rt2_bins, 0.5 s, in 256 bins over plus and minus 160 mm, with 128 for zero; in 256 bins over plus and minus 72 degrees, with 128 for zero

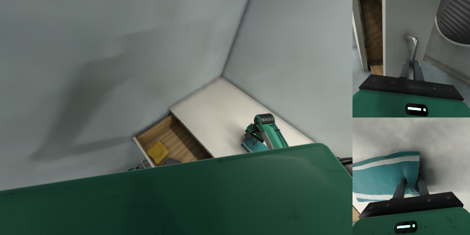R 359 -536 818, -18 -10 -98, 85 49 -21, 33. L 299 158 716, 36 -65 -66, -34 57 -75, 12. Base. Camera 120 -10 1609, 52 -8 -85, -14 -99 0

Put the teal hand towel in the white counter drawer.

0 121 124 129 121 140 128 223 128 128 128 128 128 128 242 128 128 128
